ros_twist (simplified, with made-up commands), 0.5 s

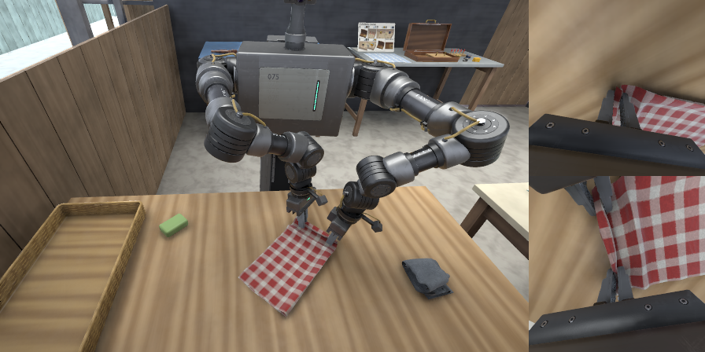R 350 58 16, 14 14 -98, 81 -59 3, 6. L 413 146 15, -8 -17 -98, 81 -59 3, 12. Base. Camera 966 -69 683, -79 -1 -61, -3 100 3

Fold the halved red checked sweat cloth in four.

right_twist: {linear: {x: 0.006, y: -0.005, z: 0.011}, angular: {x: 0.00, y: 0.02, z: 0.00}}
right_gripper: {position: 0.001}
left_twist: {linear: {x: 0.006, y: -0.004, z: 0.012}, angular: {x: 0.01, y: 0.01, z: 0.00}}
left_gripper: {position: 0.000}
cmd_vel: {linear: {x: 0.000, y: 0.000}, angular: {z: 0.000}}
